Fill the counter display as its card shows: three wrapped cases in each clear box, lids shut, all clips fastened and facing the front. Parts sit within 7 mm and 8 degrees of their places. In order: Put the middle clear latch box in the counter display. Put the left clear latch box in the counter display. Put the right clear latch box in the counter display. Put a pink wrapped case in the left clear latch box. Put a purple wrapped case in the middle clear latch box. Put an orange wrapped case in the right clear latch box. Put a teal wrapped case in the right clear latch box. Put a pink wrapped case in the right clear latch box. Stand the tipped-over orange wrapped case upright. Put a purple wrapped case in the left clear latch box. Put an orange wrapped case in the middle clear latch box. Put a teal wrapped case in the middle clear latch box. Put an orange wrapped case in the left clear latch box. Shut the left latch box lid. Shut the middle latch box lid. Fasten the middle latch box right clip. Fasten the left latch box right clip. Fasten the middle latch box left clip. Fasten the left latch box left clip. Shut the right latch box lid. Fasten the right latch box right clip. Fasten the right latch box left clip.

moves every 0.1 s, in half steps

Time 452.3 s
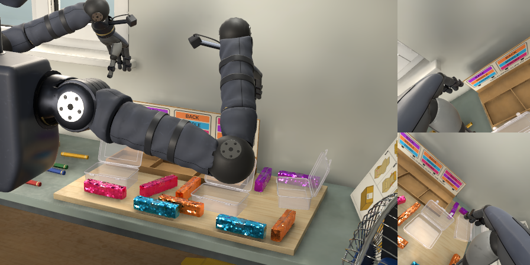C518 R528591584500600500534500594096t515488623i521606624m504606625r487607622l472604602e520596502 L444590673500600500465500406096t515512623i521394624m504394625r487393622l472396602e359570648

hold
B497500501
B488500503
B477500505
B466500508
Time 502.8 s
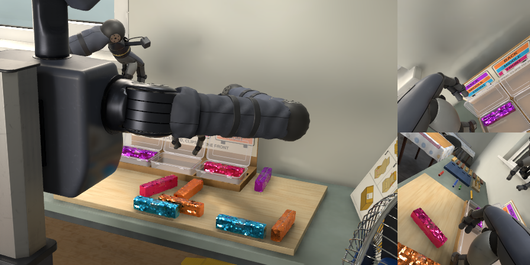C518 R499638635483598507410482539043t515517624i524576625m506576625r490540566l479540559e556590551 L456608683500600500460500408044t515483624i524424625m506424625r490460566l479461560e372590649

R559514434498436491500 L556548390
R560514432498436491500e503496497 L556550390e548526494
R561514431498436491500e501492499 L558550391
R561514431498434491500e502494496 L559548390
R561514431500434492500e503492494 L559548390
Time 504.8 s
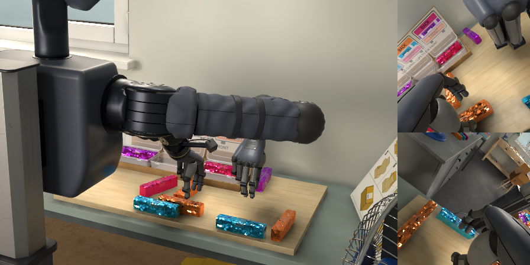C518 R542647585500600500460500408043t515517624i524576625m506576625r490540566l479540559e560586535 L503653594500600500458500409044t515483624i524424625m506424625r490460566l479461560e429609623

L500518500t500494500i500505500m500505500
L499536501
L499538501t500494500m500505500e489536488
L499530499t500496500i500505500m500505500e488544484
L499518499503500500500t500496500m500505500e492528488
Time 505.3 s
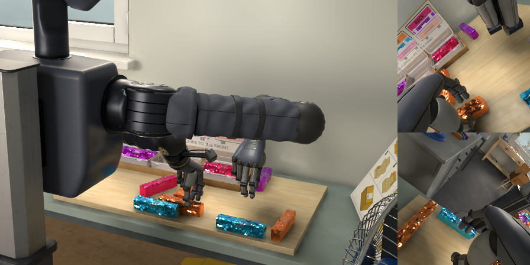C518 R542647585500600500460500408043t515517624i524576625m506576625r490540566l479540559e560586535 L502661594500600500458500409031t515476624i524430625m506430625r490460566l479461560e427615620

Lt500496500i500505500m500505500
L500500500500500500500t500496500i500505500m500505500
Lt500498500i500505500m500505500
Li500501500m500501500
Lt500493498i500501499m500502498r500500499l500500499
Lt501488497i499503499m500504498r500500497l501500497
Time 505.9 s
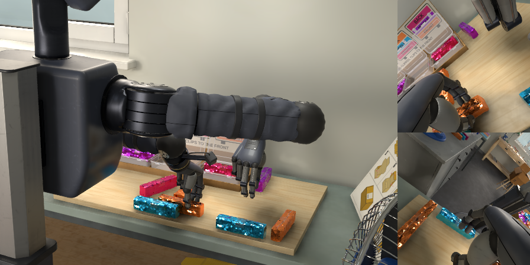C518 R542647585500600500460500408043t515517624i524576625m506576625r490540566l479540559e560586535 L502662594500600500458500409024t515474625i524434625m506435626r490460566l479461559e427616620

Lt501487497i499504499m500505498
Li499506499m500506498r500500497l501499497
R499500499 L500496500m499507498r500500497l501500497
R494500484 L500482500
R485502465 L500466503r500500497l500500498
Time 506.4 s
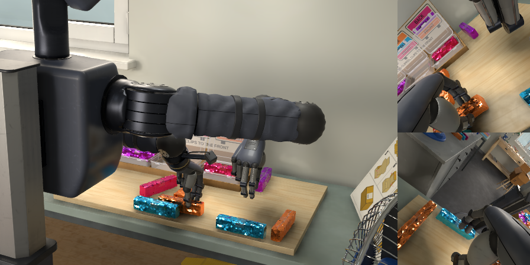C518 R542647584500600500460500408043t515517624i524576625m506576625r490540566l479540559e561586534 L502660594500600500458500409022t515472624i523435626m506435626r491460561l480461555e427616620

R472510439 L498452513501500499500
R466520423 L497448530504500499500m500506498r499500497l500499498
R475526439 L497460568510500496500
R486528470 L493476603513500494500e459470550
R495520491 L491486624515500492500t500489497r500499498l500499499e449470554
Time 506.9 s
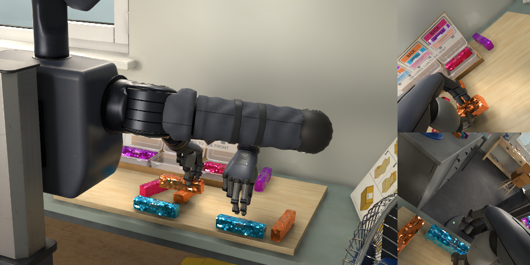C518 R535653569500600500460500408043t515517624i524576625m506576625r490540566l479540559e561586522 L502649608503600507458507409022t515472624i523435626m506435626r490460558l479460552e423610628

L491488630515498492500e447474548
L491486627516498494500e448476541
L493484623517500492500r500498499l500499499e449488533
L492486626517500492500
L492490626517498492500
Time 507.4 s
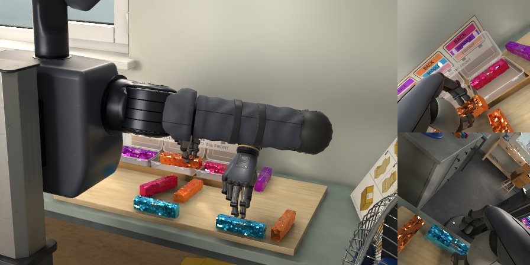C518 R535654569500600500460500408043t515517624i524576625m506576625r490540566l479540559e561587521 L500646644509597521460523411022t515472624i523435626m506435626r490458556l478458551e409605638

L493492620516498494500
L493496603513500494500e471488516
L495506569509500495500e481494509
L497514535506500497500e491502502
L499512511
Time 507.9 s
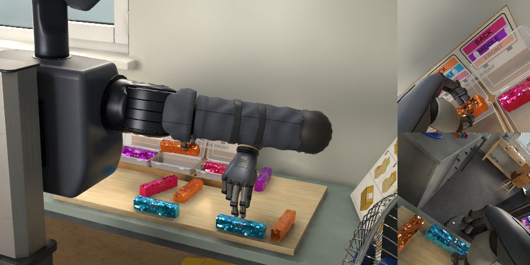C518 R535654569500600500460500408043t515517624i524576625m506576625r490540566l479540559e561587522 L499646668513594531462534414022t515472624i523435626m506435626r490458556l478458551e402603642

L500504503
hold
hold
L496500493504500502500
L493502490508500503500
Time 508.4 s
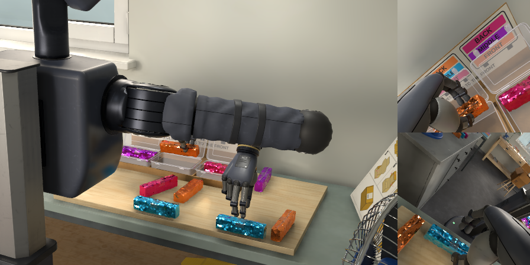C518 R535654569500600500460500408043t515517624i524576625m506576625r490540566l479540559e561587522 L498647668513593533462536415022t515472624i523435626m506435626r490458556l478458551e402603641

L496516493
L500530500501500501500
L501540504
L503544506
L501536504
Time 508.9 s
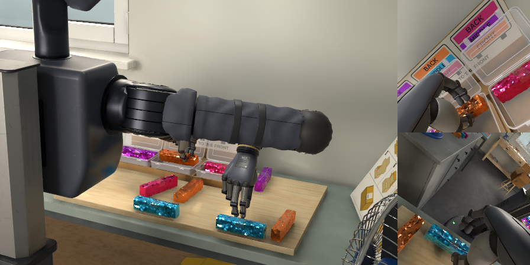C518 R535654569500600500460500408043t515517624i524576625m506576625r490540566l479540559e561587522 L499655668512593535461536415022t515472624i523435626m506435626r490458556l478458551e403608639

L500524500
L500512500
hold
hold
hold
R494514500 L499500499t500495499i500503499m500503499
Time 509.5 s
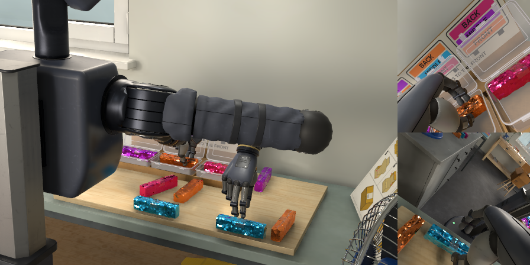C518 R535654569500600500460500408043t515517624i524576625m506576625r490540566l479540559e561587522 L499659668512593535461537415022t515472624i523435626m506435626r490458556l478458551e403610639

R490528501 Lt501500500i500501500m500501500
R493534501 Lt500501500i500498500m500498500
R497534500 L499496499t500502500i500497500m500497500e501490504
R497522500 L497488497t500503500i500496500m500496500
L497480494t500507500i500492500m500492500r500501502l500501501
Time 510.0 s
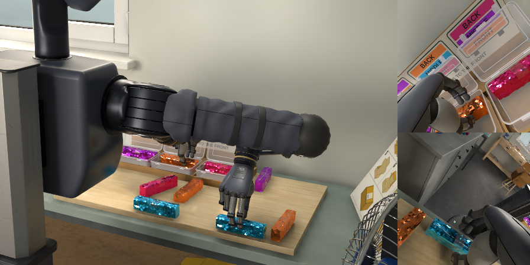C518 R534662569500600500460500408043t515517624i524576625m506576625r490540566l479540559e561589524 L499658668512593535461537415028t515475625i524432626m506432626r490458556l478458551e403608639

L496474493t500508500i500492500m500491500r500503503l501503503
R500498500 L495466491500502500500t500506500r500502506l501502505
L487458485499510501500
L477454475497520503500m500500499r500500503l500500502
L459468461494536503500r500500502l500500503e428472528
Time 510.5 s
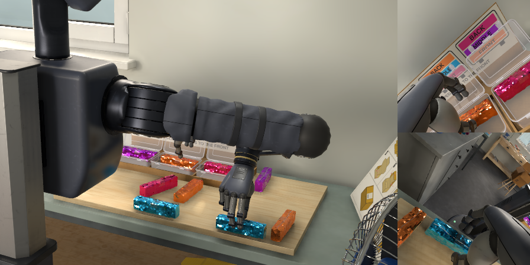C518 R534662569500600500460500408043t515517624i524576625m506576625r490540566l479540559e561589523 L496648664514593533454535418044t515483625i524424626m506423626r490460562l479461556e398604643

L445484448491550505500r500500502e404472528
L435492440490558507500r500500502l500500503e393472522
L435494437490562507500r500500502e394466515
L436496439490564509500r500500502e403456509
L438496437491564511500e415448504
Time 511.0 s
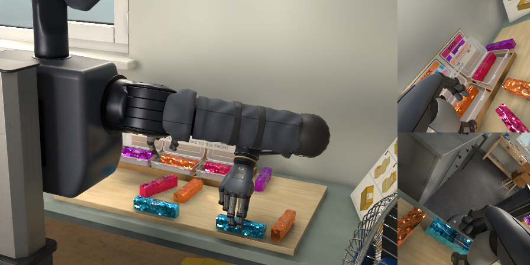C518 R534661569500600500460500408043t515517624i524576625m506576625r490540566l479540559e561589523 L479645647521597516417526451044t515483625i524424626m506424625r490460565l478461559e371595648

L438496437494564511500e431438501
L438496437494564511500
L437496436495564513500
L438494437496564514500
L441494440498562513500
